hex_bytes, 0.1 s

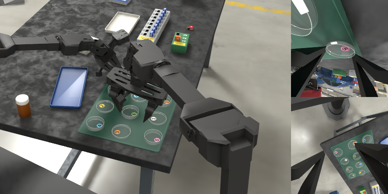R 3 688 771, -6 99 9, -90 -9 42, 66. L -46 856 1165, 51 80 32, -53 0 85, 57. Camera 873, 3 64 77, 100 -5 0

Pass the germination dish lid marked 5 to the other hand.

7A782B80378879D7790007B77A075483B8037CB34F
